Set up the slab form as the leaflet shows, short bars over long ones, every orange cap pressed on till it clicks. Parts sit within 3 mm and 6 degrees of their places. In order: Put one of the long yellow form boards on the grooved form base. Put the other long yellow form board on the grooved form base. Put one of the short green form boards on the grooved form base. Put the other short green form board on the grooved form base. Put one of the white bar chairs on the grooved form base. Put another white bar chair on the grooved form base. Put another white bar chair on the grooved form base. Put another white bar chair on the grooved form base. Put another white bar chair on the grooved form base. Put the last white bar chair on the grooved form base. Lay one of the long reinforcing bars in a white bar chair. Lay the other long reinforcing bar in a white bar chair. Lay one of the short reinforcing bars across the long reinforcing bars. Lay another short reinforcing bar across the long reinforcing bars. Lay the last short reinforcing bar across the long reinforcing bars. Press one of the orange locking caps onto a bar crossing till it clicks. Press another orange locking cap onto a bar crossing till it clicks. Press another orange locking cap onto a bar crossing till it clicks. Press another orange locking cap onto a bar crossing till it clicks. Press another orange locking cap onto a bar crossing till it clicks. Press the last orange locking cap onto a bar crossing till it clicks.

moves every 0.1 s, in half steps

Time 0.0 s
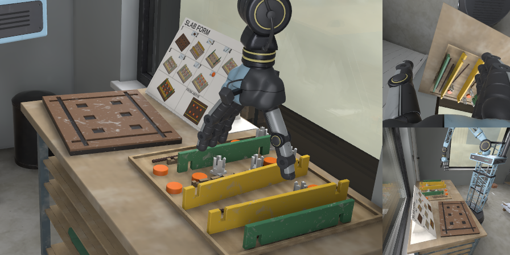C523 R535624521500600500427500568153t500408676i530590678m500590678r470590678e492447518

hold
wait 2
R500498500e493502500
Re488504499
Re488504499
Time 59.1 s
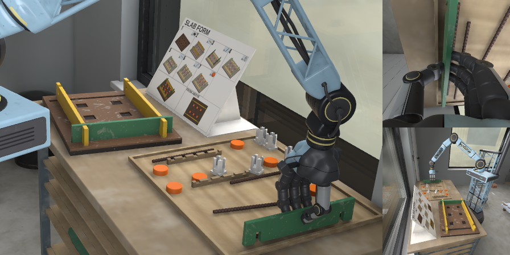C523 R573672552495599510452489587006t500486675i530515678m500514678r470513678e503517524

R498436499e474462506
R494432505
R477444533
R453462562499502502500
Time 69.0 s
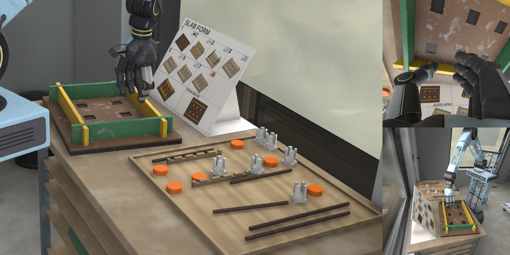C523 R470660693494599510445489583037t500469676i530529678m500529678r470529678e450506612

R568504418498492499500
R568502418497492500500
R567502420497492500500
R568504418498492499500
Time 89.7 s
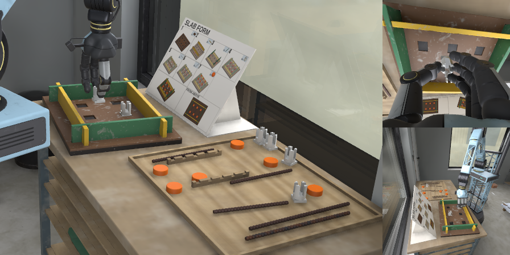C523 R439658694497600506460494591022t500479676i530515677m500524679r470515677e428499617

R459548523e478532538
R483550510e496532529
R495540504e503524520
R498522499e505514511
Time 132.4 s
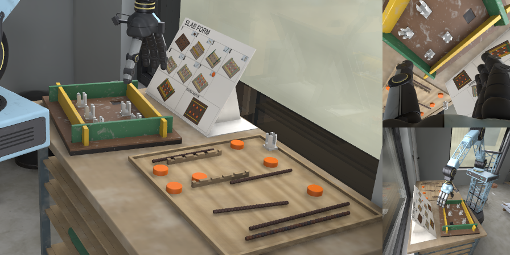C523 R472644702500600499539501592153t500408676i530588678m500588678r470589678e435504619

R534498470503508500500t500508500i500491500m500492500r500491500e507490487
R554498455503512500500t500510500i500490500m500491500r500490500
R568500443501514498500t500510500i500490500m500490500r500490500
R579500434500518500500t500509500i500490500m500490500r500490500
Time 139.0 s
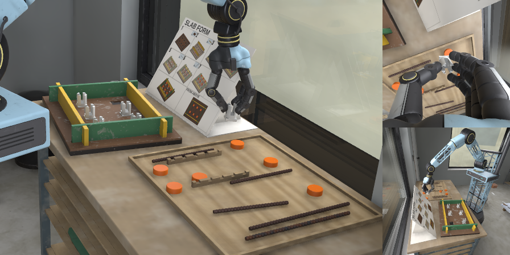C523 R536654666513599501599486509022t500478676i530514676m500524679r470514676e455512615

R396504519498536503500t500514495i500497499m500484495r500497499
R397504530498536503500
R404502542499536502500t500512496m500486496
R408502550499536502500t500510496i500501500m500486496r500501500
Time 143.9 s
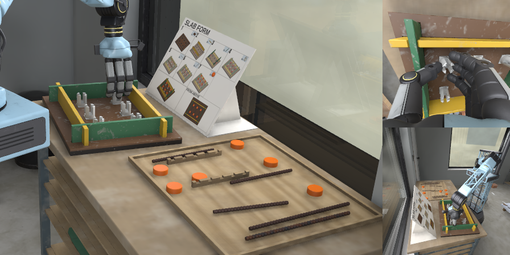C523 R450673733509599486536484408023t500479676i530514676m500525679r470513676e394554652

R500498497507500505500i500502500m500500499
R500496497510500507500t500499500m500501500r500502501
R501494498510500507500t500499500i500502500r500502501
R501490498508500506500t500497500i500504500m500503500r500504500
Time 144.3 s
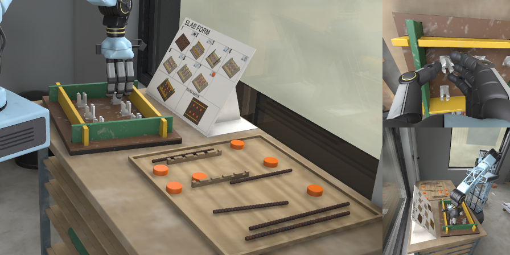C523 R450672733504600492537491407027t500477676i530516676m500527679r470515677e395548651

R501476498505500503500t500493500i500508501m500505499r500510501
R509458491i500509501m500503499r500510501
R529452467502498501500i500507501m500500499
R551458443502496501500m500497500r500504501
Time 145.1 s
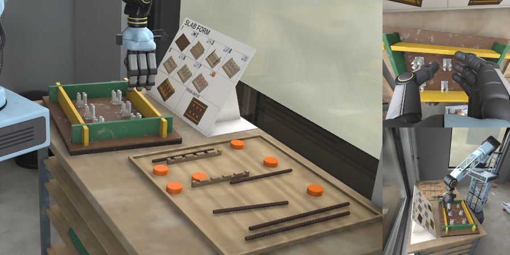C523 R470657711502600496542496409033t500471676i530527678m500527678r470526678e403527642

R571466421502494501500
R571468421502496501500
R570468422502496501500
R570468422500494500500
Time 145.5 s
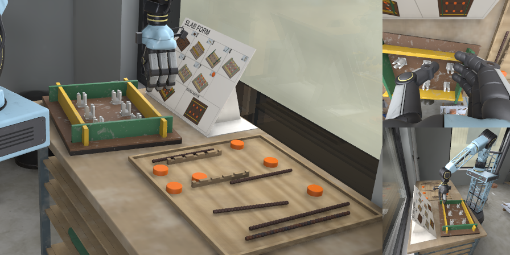C523 R485650695501600498545498411033t500471676i530527678m500527678r470527678e412515634

R567470427499494502500
R558472436500496503500
R545478451e522480479
R530486465500498500500
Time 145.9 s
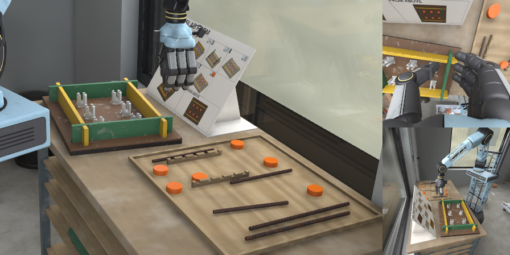C523 R496645682500600499548499412033t500471676i530527678m500527678r470527678e420508628

R514494483
hold
hold
hold
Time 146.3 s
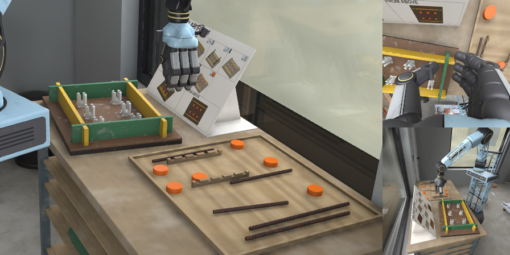C523 R498644681500600499548499412033t500471676i530527678m500527678r470527678e420508627

Rr500501500
Rt500491504i500513503m500509503r500514503
Rt500470507i500545504m500529505r500545504
Rt500451503i500577491m500549502r500577491
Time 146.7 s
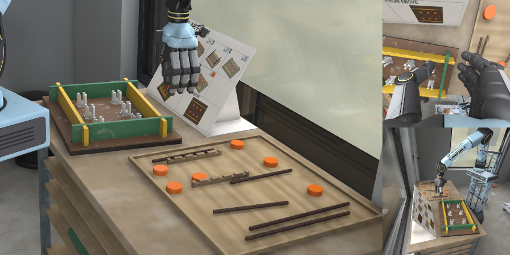C523 R498644681500600499548499412068t500454681i530556683m500545683r470556683e420508627

Rt500447497i500579477m500552497r500572482
Rt500462494m500536494r500546481
hold
Rt500491497i500509492r500514489
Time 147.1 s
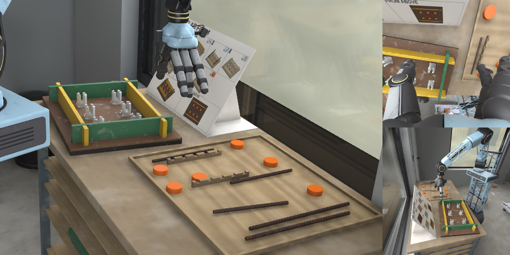C523 R498644681500600499548499412153t500411677i530621660m500589678r470616664e420508627

hold
R502500497t500499499m500499500
R513504485t500504499m500495500
R528508468t500508499m500491500
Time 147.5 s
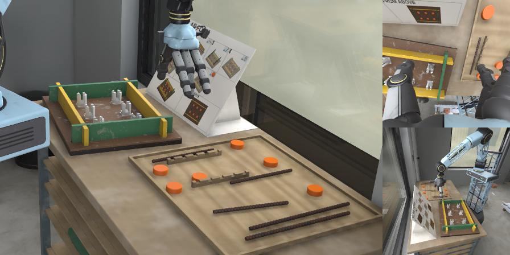C523 R500645679500600498548498412152t500411677i530625657m500586678r470624657e421508627

R546512449498500499500t500509499m500490500
R558516436t500510500m500490500
R566520429t500509500m500490500
R568520426t500508500m500490500
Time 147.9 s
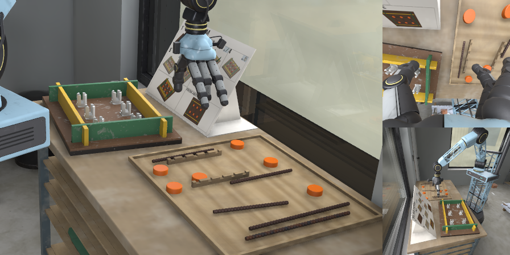C523 R512649665501600498548498413127t500423676i530625657m500573678r470624657e430508624

R569518424498500499500t500506500m500489500
R569518421t500506500m500489500
R570520422t500507500m500489500
R569520424500500497500t500508500m500489500
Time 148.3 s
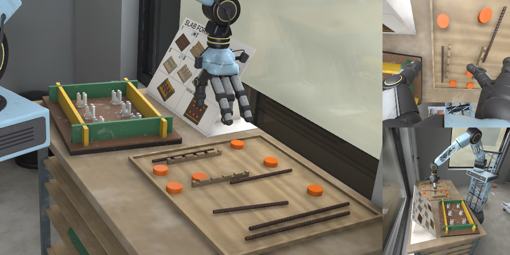C523 R528653648501600497549497413106t500430677i530625657m500559678r470624657e442509620

R568518426497500498500t500508500m500489500
R568518426t500508499m500489499
R571520425t500509499m500489494e552518483
R570520422500500497500t500509499m500488489
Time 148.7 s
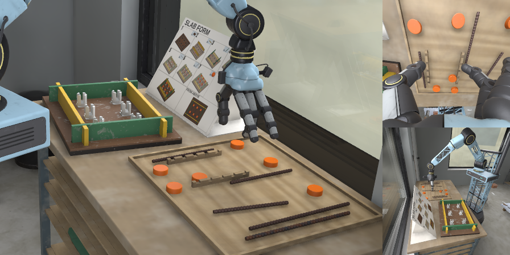C523 R543657632502600495549495413082t500440676i530625657m500545675r470624657e454512616

R568518423t500509500m500489486
R567518423498500499500t500509500m500490487
R570520422t500510498m500491493
R569520424497502498500t500511493m500490497
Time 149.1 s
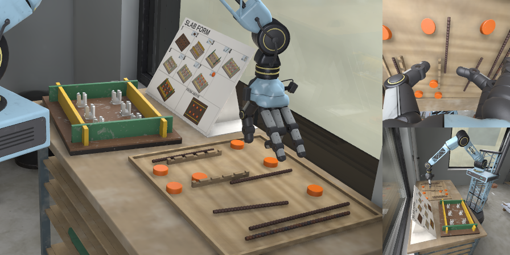C523 R558662615502600494549494413058t500450675i530625657m500531661r470624657e466517610

R569518424t500511487m500490499
R568518423t500511484m500494499
R569520424500500497500t500510488m500495500
R569520424t500509494m500496500
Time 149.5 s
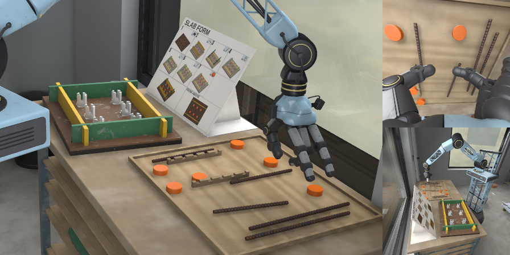C523 R573666599504600493548492413035t500465658i530625657m500523660r470624657e479523603

R568518426500500497500t500507498
R567518423497500498500t500506501m500498500
R563518429t500505501
R556516439t500506501
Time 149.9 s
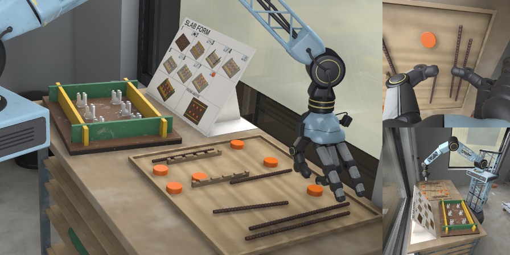C523 R587670583504600492548491413025t500472658i530625657m500521660r470624657e490530595

R541510453500500497500t500505500
R527508470t500505500
R512502487t500503498i500498502m500494497r500499501
R503500495t500501500i500500501m500499500r500501500
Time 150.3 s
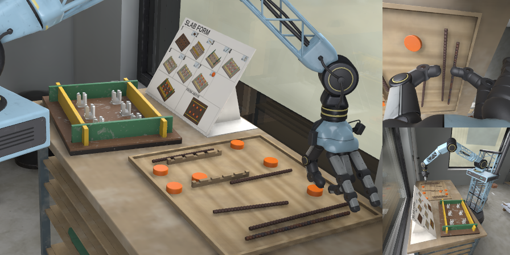C523 R592671577505600491548490413018t500477657i530624657m500518659r470624657e495534591

R501500498t500501499m500498499
Rt500501500m500503501
Rt500501500m500502501
hold
hold
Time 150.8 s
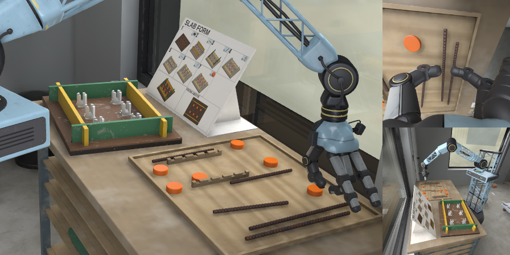C523 R592671577505599491548490413019t500478658i530624657m500520660r470625657e495534591

R487510493
R475524487e495500507
R470534483
R472540485
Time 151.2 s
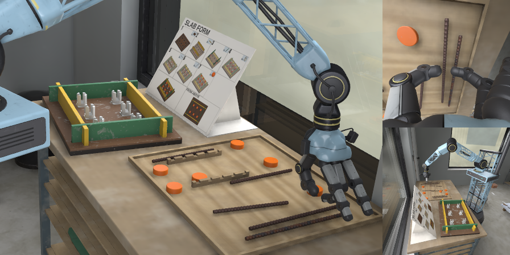C523 R587677574505599491548490413019t500478658i530624657m500520660r470625657e495534591

R478540487
R486538492
R495534497
R498528499
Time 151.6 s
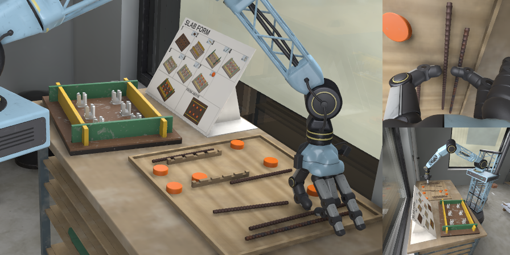C523 R585685573505599491548490413019t500478658i530624657m500520660r470625657e496537591

R500514500
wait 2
R500504500
Rt500502500m500500501
Rt500505500m500497501
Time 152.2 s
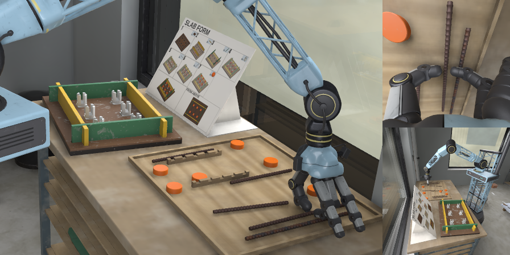C523 R585686573505599491548489413017t500479658i530624657m500518659r470625657e497538591

hold
Rt500504500m500497501
Rt500504500m500496501
Rm500496501
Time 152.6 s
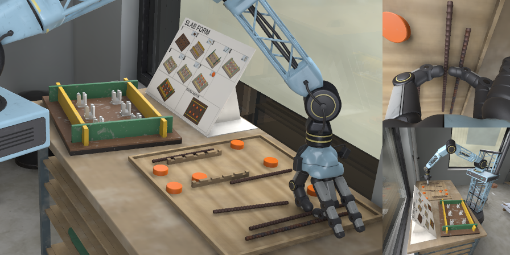C523 R585686573505599491548489413007t500484658i530624657m500514659r470625657e497538591

Rt500503500m500496501
Rt500504500m500496500
Rt500502499m500496498r500499501
Ri500497502r500497503
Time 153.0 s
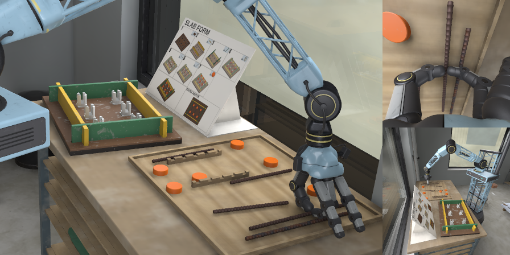C523 R585686573505599491548490413003t500485658i530624657m500511660r470625657e497538591

Rt500502498i500496503m500495497r500496503
Ri500496504m500495498
Ri500497503r500498502
Rr500497502
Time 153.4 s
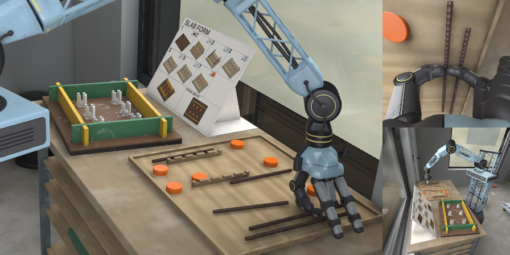C523 R585686573505599491548490413003t500485657i530620661m500511659r470621660e497538591

hold
Rr500499500
hold
R500500500
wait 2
R500500500
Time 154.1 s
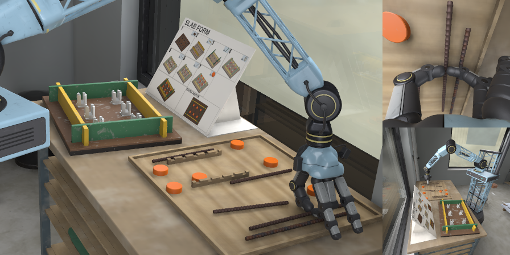C523 R585686573505599491548490413003t500485657i530619662m500511659r470615665e497538591

R500498500
hold
hold
Rt500504498m500494497r500506495
R500494500
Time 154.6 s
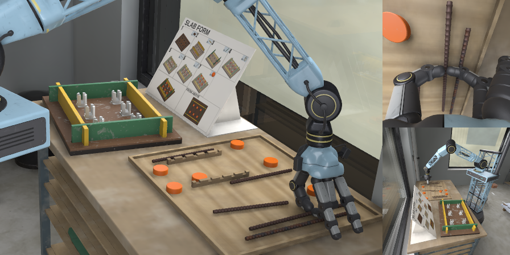C523 R585686573505599491548490413003t500485658i530619662m500511660r470616665e497538591

R500478500t500505498i500499501m500493497r500504496
R498460503m500492496
R482456519500494500500t500506497m500491495r500503498
R464466540497488500500t500507496m500490494
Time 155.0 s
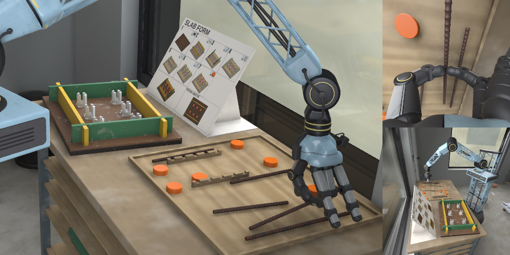C523 R582678575506599491551490414003t500485658i530618663m500511660r470615665e494533592

R446478562496482499500
R434486576496480499500m500488493r500502498
R427488581497478498500
R427490581497476498500t500508495m500487492r500501499
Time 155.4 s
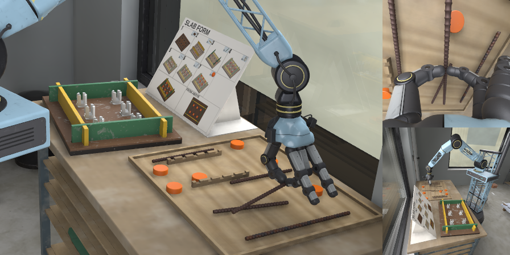C523 R568675591509599490563486424002t500485658i530618663m500511660r470614666e482525600

R427490581496476499500
R429490582496476499500t500509494i500499501m500485491
R429492582497476498500
R427490581497478498500t500510494m500484490r500503498
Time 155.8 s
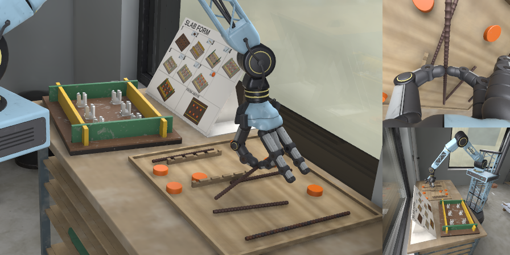C523 R553673609513599489576483437002t500485658i530617664m500511660r470614666e469518609

R427490581497478498500
R427490581497476498500t500511493i500499501m500483489r500502498
R429490579498476499500
R429490579498476499500t500512493i500498501m500481488r500499501
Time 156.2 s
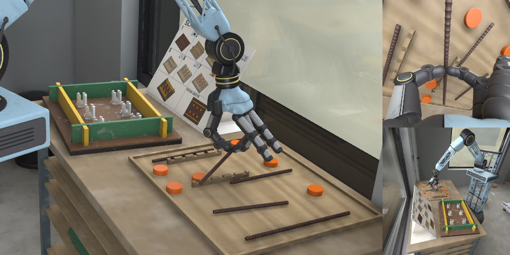C523 R537671626517598490585481451002t500485658i530616665m500511660r470615665e455514617

R427492581497478498500t500513492r500495503
R427490581498478496500m500480487r500495503e424494537
R427490581498476496500e428492532
R429490579498476496500t500514491i500504497m500478485r500495503e433494526
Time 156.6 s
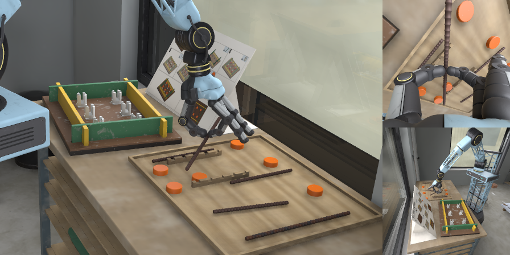C523 R521669644521597492592477468002t500486658i530609669m500511660r470610668e439512624

R429490579500476497500e434496524
R429490579500476497500i500504497m500477484r500495503e433498521
R429488579498478496500e434498519
R429490579498478496500t500515490m500476483r500497502e436500518
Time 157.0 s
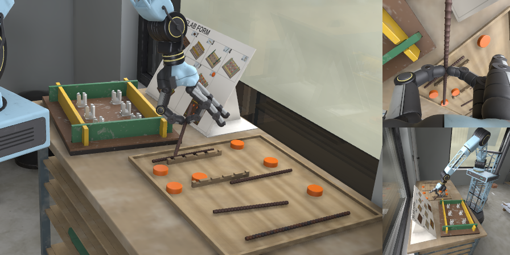C523 R506667661525597495595474484002t500486658i530610669m500511660r470605671e425511628

R427490581500476497500e437502516
R429492579500476497500t500516489i500503498m500475482r500498501e438504515
R430490578501476496500e441504514
R429490579501476496500t500517488i500502498m500474481r500498501e442504513
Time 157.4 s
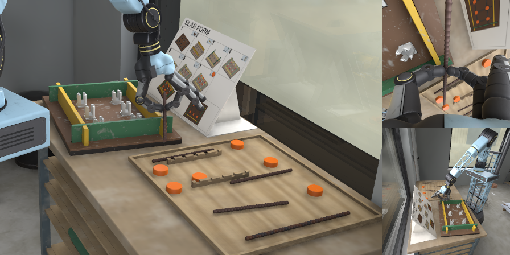C523 R490665679529596500596471502002t500486658i530612668m500511660r470603672e411512632

R429490579501478496500e446506510
R429490579501478496500t500518488m500472480r500498501
R429488579501476496500t500518487i500495503m500472479r500498501
R430490578501476496500t500519487i500493505m500471478r500498501
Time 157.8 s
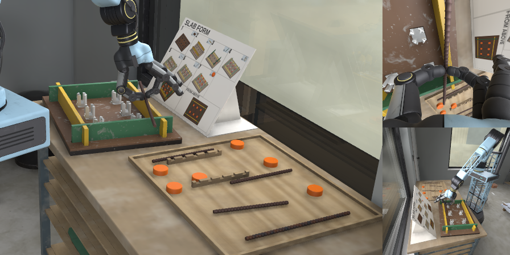C523 R475663696532595505593468518002t500486659i530609669m500511660r470601673e399514634

R430490578501476496500
R431492576500478497500t500520486i500495503m500470477r500498501
R438504569502480497500i500499500m500470476r500498501
R450518556502482497500
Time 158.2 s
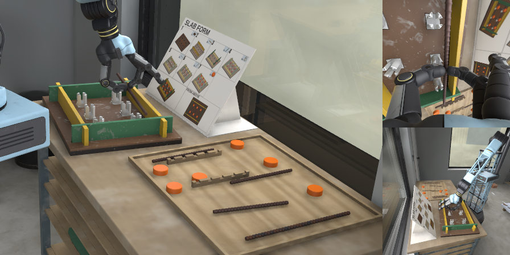C523 R460663712533594511588466533002t500486659i530604672m500511661r470599674e390517636

R472528532t500521485i500498501m500469475r500498501
R489530512i500496502m500468474r500497501
R499520502
Rt500522484i500496502m500467473r500498501
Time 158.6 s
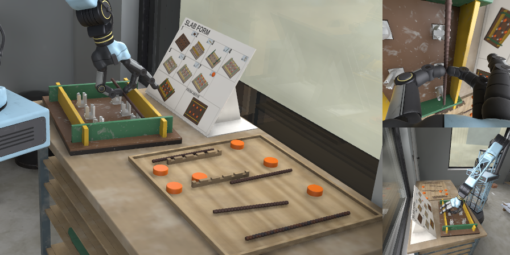C523 R458669715533594512587465535002t500486659i530600674m500511661r470596675e388522639

Ri500496502r500499501
R500498500
R500500500
R500500500500498500500i500498501r500499500
hold
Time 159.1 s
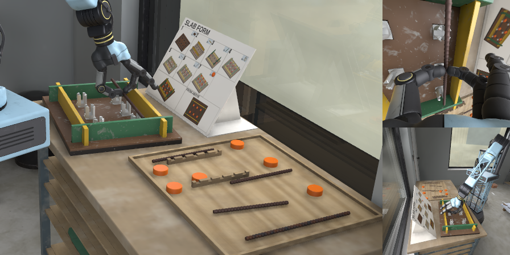C523 R458669715533594512587465536002t500486659i530597676m500511661r470595676e389522639

R501498498500500500500
hold
hold
R501500498500502500500
R501504496498504499500
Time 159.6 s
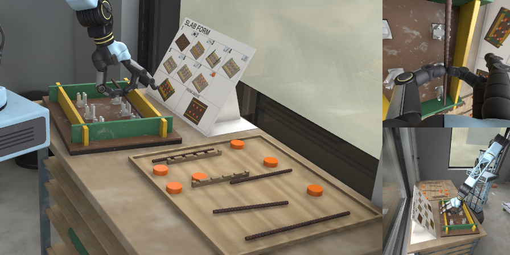C523 R458669715533594511587465535002t500486659i530596676m500511661r470595676e388522639

R501512496
R501518498
R501520498
R500522500
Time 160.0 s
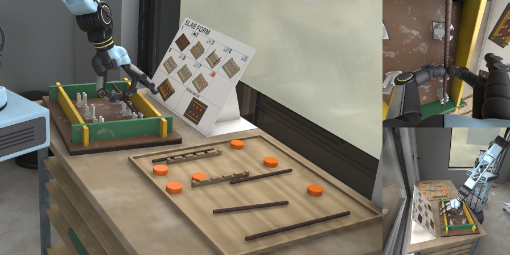C523 R458673715534594511587465534002t500486659i530596676m500511661r470595676e388525640

R500524500
R500524500
R500518500
R498514499
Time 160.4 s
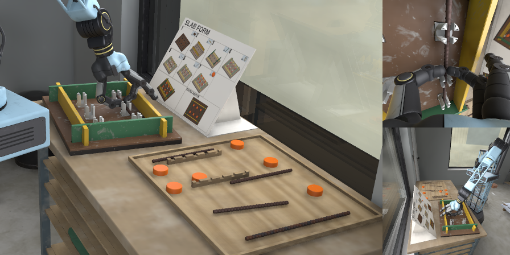C523 R458677715534594511587465534002t500486659i530596676m500511661r470595676e388528642

R500510500
R501506498
R500502500
hold
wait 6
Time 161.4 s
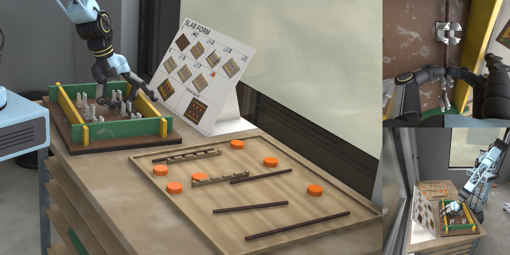C523 R458679715534594510587465534002t500486659i530596676m500511660r470595676e388530643

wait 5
Rt500515490m500477484
R501500498t500504498m500494497
R501498498t500499500m500500501
Rm500501500
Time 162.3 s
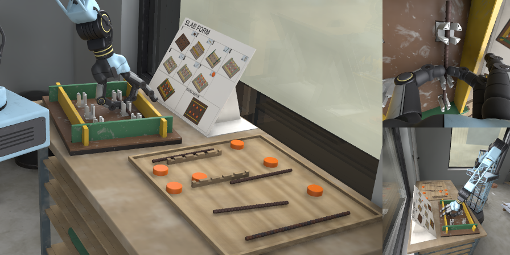C523 R458679715534594511587465534002t500485659i530596676m500511661r470595676e388529643

R500496500t500499500
R500492500t500498500m500502500
R500474500t500495500m500504500
R501452498t500494499i500512494m500506499r500512494
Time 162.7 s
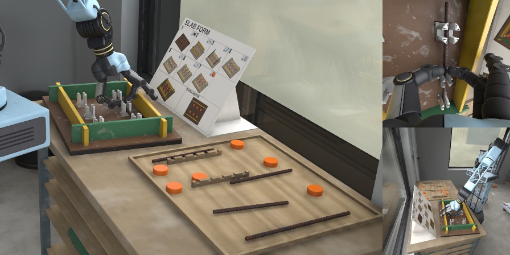C523 R458676715534594511587465534007t500483659i530596676m500513661r470595676e388528642

R506428492500502500500t500497499i500517490r500517491
R516418482499506502500i500520487r500517490
R540446455498512503500i500516488m500501500r500516489
R564486431499520504500i500512491r500513490
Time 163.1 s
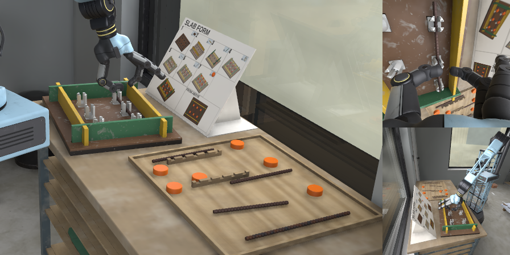C523 R462662710533594509589466530014t500480658i530617664m500517660r470614665e390517636

R575508419499524504500i500507494r500510492
R577506417498524506500
R575504416498524506500i500502498
R574506418499524504500r500502499
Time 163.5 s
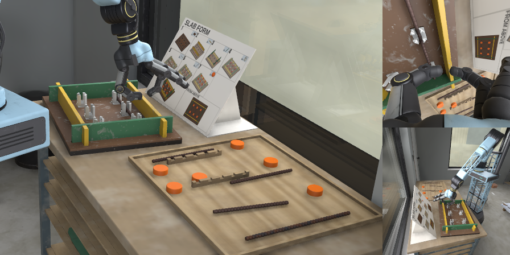C523 R478663692530595503594470514014t500480658i530624658m500517660r470623658e401513633

R574506418499524504500
R574504418499522504500
R575506416499522504500
R573506415499524504500
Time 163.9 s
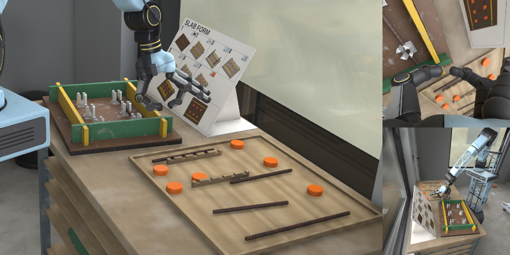C523 R495664674527596498596473497014t500480658i530624657m500517660r470625657e413511630

R574506418501524506500
R574506418501524506500
R575504416501524506500
R574504418501524506500
